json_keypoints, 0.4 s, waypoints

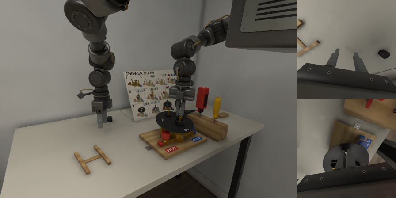R 416 -15 115, 0 0 -100, -85 -53 0, 8. L 594 296 62, 0 -1 -100, 81 -59 1, 44. Base. Camera -74 506 386, 79 -54 -29, -56 -83 4
{"right": {"points": [415.8, -14.4, 234.9, 427.2, -7.2, 114.9, 403.9, -21.9, 114.9]}, "left": {"points": [593.9, 297.1, 181.7, 620.1, 277.5, 61.9, 568.5, 315.4, 61.5]}, "base": [0.0, 0.0, 0.000]}

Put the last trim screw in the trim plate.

{"right": {"points": [415.4, -14.3, 233.7, 424.9, -15.9, 113.7, 405.2, -12.5, 113.7]}, "left": {"points": [594.2, 296.9, 181.6, 620.3, 277.3, 61.7, 568.7, 315.2, 61.4]}, "base": [-0.1, 0.0, 0.000]}
